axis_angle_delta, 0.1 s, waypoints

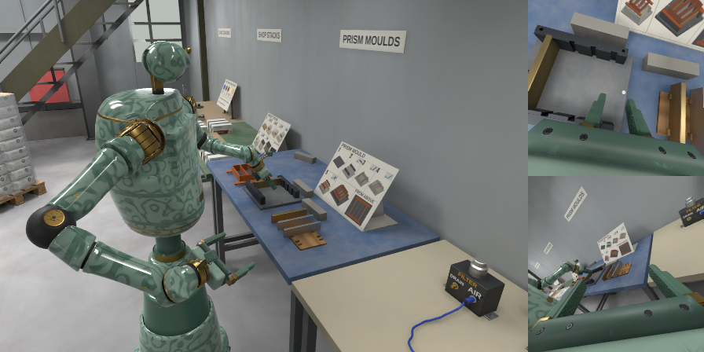R 313 -350 240, 60 80 -7, 72 -58 -39, 110. L 396 385 105, 51 23 -83, 42 -91 1, 36. Base. Camera 432 -1158 807, -4 92 -39, 100 5 0

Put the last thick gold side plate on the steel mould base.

right position: 0.0 0.0 0.0; rotation: -0.26 0.33 0.91 0.7
left position: 1.6 -5.7 0.0; rotation: -0.69 0.68 0.26 0.6; gripper: 3.9
base: 0.0 0.0 0.0
